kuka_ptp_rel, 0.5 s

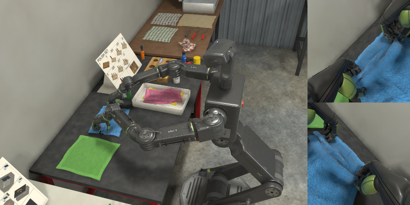R joints 88 9 -98 46 -103 47 -153, 706 -49 15, 3 0 -100, 96 29 3, 3, tips 17 43 122, 23 60 125, 4 62 125, -13 56 122, -27 58 109. L joints 78 24 -76 61 56 -58 31, 694 143 19, 4 0 -100, -99 17 -4, 48, tips 15 -16 124, 21 -78 125, 4 -78 125, -13 -79 122, -27 -81 109. Torso joints 341. Base. Camera -70 1254 1206, 28 -74 -61, -95 -31 -6

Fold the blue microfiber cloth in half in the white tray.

R: PTP_REL {A1 -0.06, A2 -0.12, A3 0.05, A4 -0.28, A5 0.10, A6 -0.01, A7 -0.21}
R: GRIP(0.0)
L: PTP_REL {A1 -0.53, A2 -0.20, A3 -0.04, A4 -0.48, A5 -0.25, A6 0.60, A7 -0.10}
L: GRIP(47.6)
